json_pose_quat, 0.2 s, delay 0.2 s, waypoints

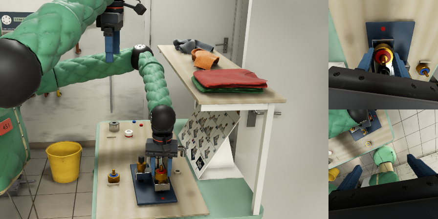R 538 -98 1376, 0 0 -100, 0 -100 0, 110. L 690 -22 941, 0 0 -100, -100 3 0, 45. Camera 712 -1148 1593, -2 94 -35, 100 3 3
{"right": {"position": [0.538, -0.098, 1.376], "rotation": [0.000, 1.000, 0.000, -0.001], "gripper": 0.110}, "left": {"position": [0.690, -0.022, 0.941], "rotation": [0.000, -0.696, 0.718, 0.000], "gripper": 0.045}}

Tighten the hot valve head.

{"right": {"rotation": [0.001, 1.000, -0.001, -0.001]}, "left": {"position": [0.690, -0.021, 0.943], "rotation": [0.000, -0.698, 0.716, 0.000], "gripper": 0.057}}
